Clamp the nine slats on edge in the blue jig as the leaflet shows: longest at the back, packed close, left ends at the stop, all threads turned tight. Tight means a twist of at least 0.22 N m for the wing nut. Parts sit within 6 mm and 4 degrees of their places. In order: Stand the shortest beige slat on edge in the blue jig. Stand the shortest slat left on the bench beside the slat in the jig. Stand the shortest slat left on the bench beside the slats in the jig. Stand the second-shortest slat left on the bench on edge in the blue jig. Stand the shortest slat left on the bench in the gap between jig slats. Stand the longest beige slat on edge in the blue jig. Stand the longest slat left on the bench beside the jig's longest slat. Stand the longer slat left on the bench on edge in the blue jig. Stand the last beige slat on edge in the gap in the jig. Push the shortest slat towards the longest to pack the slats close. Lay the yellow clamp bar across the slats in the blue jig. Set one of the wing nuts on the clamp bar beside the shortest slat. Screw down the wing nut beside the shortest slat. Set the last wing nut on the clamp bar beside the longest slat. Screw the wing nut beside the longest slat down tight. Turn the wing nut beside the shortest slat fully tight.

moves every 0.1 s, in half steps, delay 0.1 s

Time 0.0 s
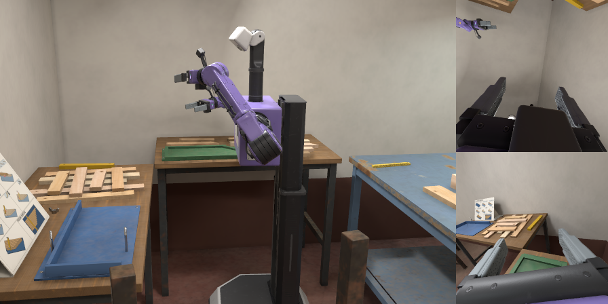C516 R449618878417512446445501584094e561615857 L462556698447517583415493448094e532599600

hold
R500496500 L500496500
R500484500e500484500 L500484500e500484500
R500466500e500466500 L500466500e500466500
R500448500e500452500 L500450500e497450500
R501440499e500448500 L500442500e494446500
R501442499e500448500 L500442500e494446500
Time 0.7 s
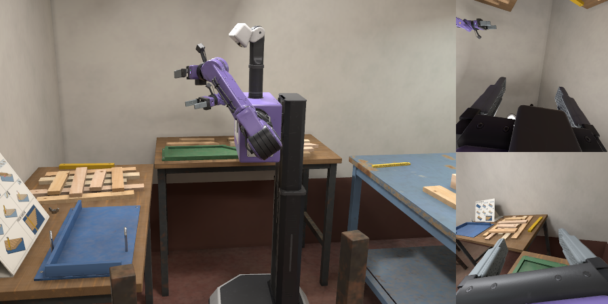C516 R449612878417512446445502584094e561610857 L462551698447517583415493448094e532593600

R500446500e500450500 L500446500e497448500
R500450500e500450500 L500450500e500450500
R500452500e500450500 L501452499e503452500
R500452500e500450500 L501450499e503452500
R500458500e500452500 L501456499e506454500
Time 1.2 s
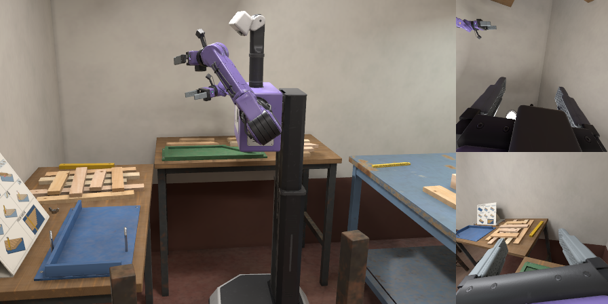C516 R449601878417512446445501584094e561598857 L462539698448517583415493448094e531581600

R500470500e500462500 L500470500e508464500
hold
hold
hold
hold
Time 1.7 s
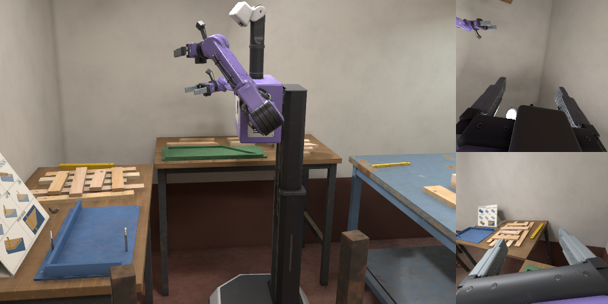C516 R449594878417512446445501584094e561591857 L463532698447517583415493448094e533574600

hold
B500500504
L500500500 B500500516
B500500534
R497500497 L500500497 B500500550
R497498494 B500500560
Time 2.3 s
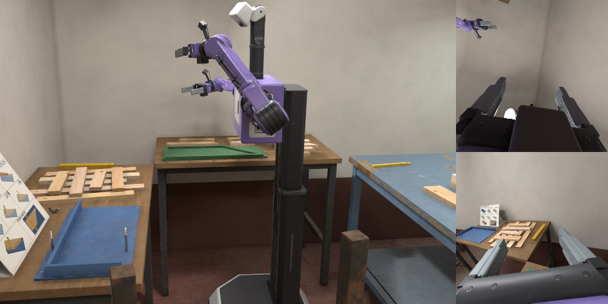C516 R445594875419512443443502582094e556591857 L464532696445517582417493445094e539574600

R497498494 L501500496 B500500561
B500500554
B500500540
B500500523
R502502504 B503500508
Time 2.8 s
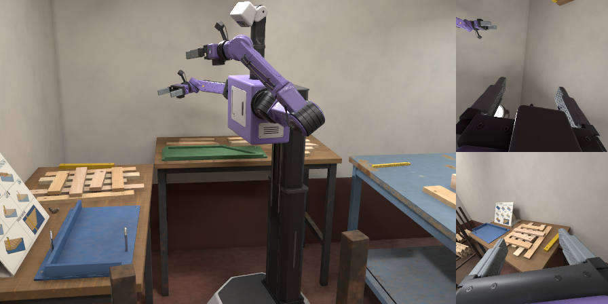C516 R417594849433512427426501568094e531591857 L475532678428517568431493428094e567575602

R503500506 L497500503 B512500504
B525500508
B537500515
R487504494 B548501519
B556501523
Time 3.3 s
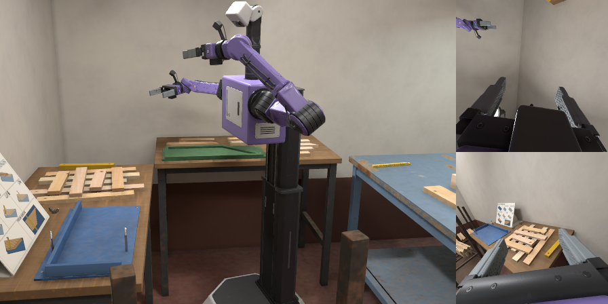C516 R405593843436511424424501565094e517591853 L469532674426517565433493426094e562575599

R494500495 L496500496 B561501524
B563501525
B562502525
B559501524
B552501520
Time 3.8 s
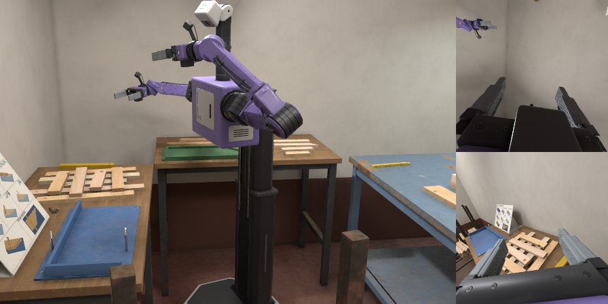C516 R368594820442512419419502558094e476591839 L445532657421517559440493421094e544574590

B543501517
R507498504 B532501513
B520500506
hold
R507498507
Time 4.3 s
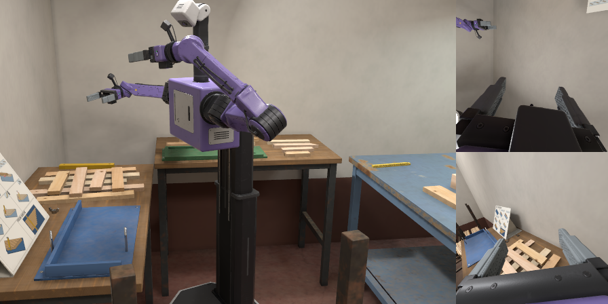C516 R339594799448512416415502553094e451591828 L427533641417517553445494417094e533574583

hold
hold
hold
R480490487495504509472 L473526494489498501460
R466476478491506519500 L450550495477494501460
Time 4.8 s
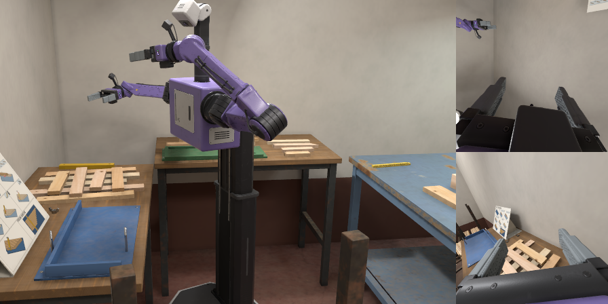C516 R340594800448512416415501553094e451591828 L428532642417517553445493417094e533574583

R449464470487512529500 L426574495466492502460
R438460468485518532500 L413584492460490502500
R428462467485524532500 L407592489456490501500
R423466466486528530500 L409596490455490499500
R420474466490532526500 L418596493455488499500
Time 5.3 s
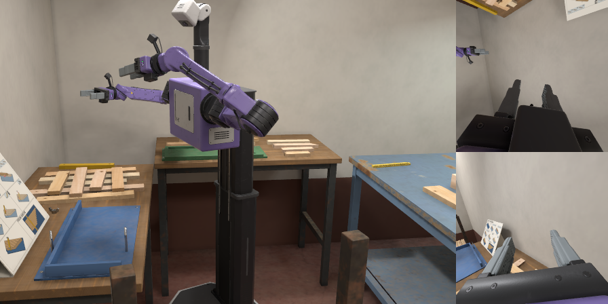C516 R329587794439492421422490562066e445598827 L412548640414529543450472418042e525570580

R416486467495538520500 L426594495455488499500
R416504467501542511500e461532486 L435592498456488498500
R418522466507542504500 L441592500456488498500
R426542463515540495500 L446592503455488497500
R437560459521536486500 L453592504455490497500
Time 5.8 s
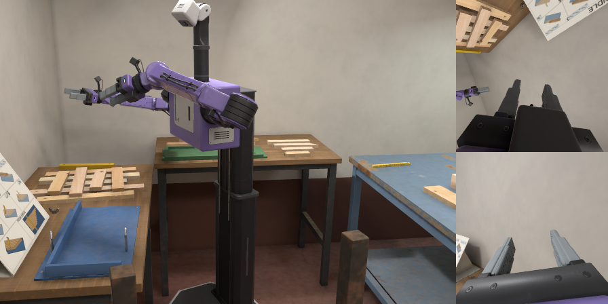C516 R311584786423480439442483579066e436605824 L397568639412541525455447428042e509564577

R453572457526528480500 L459592506456490495500e415482504
R465578458530522476500 L465592506456488495500e411484509
R478582456533516473500 L469594507457488494500
R488582454532510470500 L475596507456488492500
R499582450532502470500 L479600508456488492500
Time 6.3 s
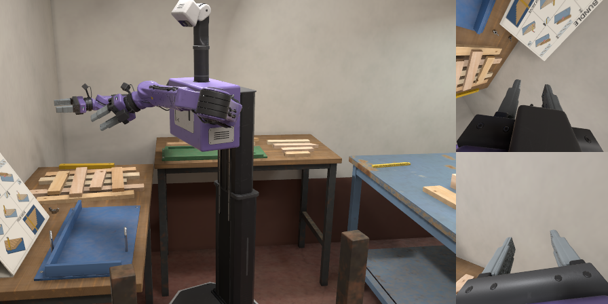C516 R299600776409503458459471586066e428594826 L386591641413549500458425449042e490560579

R507582450531498472500 L485602508456490492500
R516582452531494472500e455424484 L490606508457490491500
R523580456532492470500e461444484 L495608509457490491500
R532576456531488469500e467452483 L499612510458488489500
R538574458530484470500e468454482 L502612513458490489500
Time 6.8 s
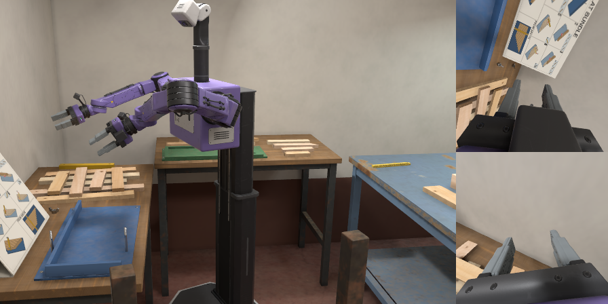C516 R300616766413531461452461579066e417574825 L382613642417551478456415471042e466555588

R543572458530482470500 L505596510464490489500
R548566459528480472500 L505572507471494493500
R553562462527478473500e477490487 L503542503483496495500
R558556463527476473500e484510494
R561552466524474473500e489524498
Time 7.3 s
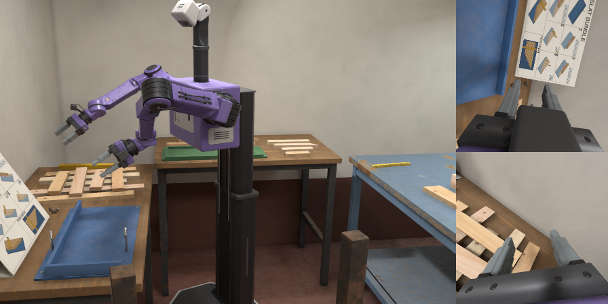C516 R309634756430560462431458559066e411566821 L382635644423547458451413493042e446557605

R564548469524472473500e494524500 L501500501
R565546470521470473500e494522500
R567542471521470473500e493518499
R569538474519468474500
R570536477519468474500
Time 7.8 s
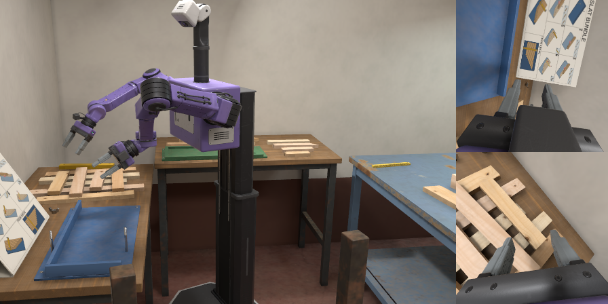C516 R324645749453580462413466535066e409571821 L382635645423547457450413494042e445558605

R571534481517468475500
R574530481516468474500
R576528482514466475500
R576524485513466474500
R576524485510466474500
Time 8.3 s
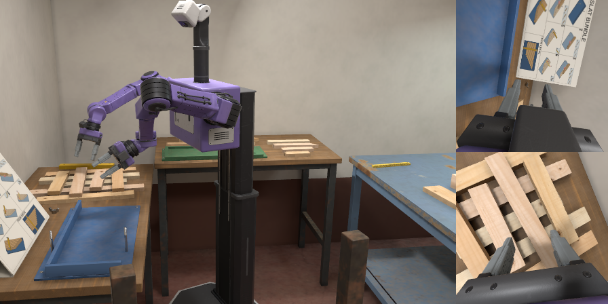C516 R341653744481592465402482507066e406574820 L382635645423547457450413494042e446558605

R574526486510468474500
R559534486507476480500
R538538485505484488500
R517530491
hold
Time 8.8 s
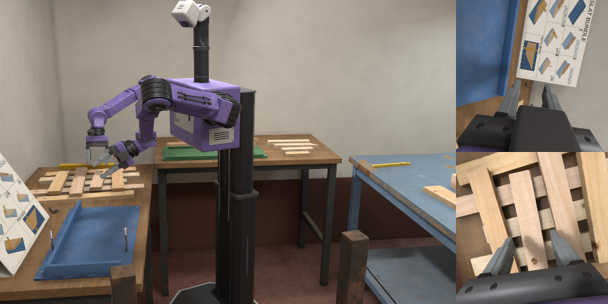C516 R355660740504595469401499485066e404579818 L383635645423547457450413494042e446558605

R501504499
hold
hold
R500516494
R499534489
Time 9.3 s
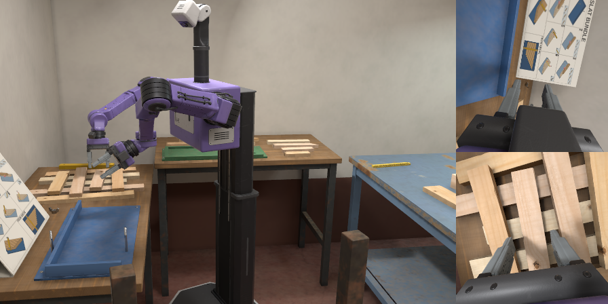C516 R356662740504595470401499484066e403581818 L383635645423547457450413494042e446558605

R501550484
R502554483
R502548483
R502538486500500500500
R501522493
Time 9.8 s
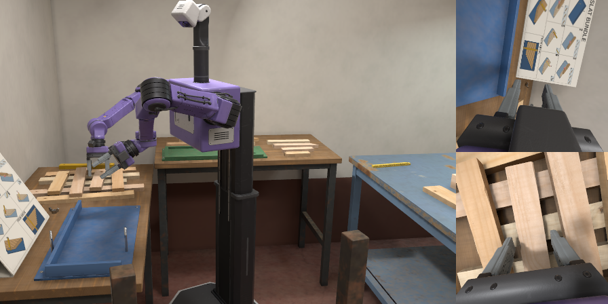C516 R356672737505595470401500484066e400587815 L382635645423547457450414494042e446558605

hold
hold
R500500500500500500474
hold
hold
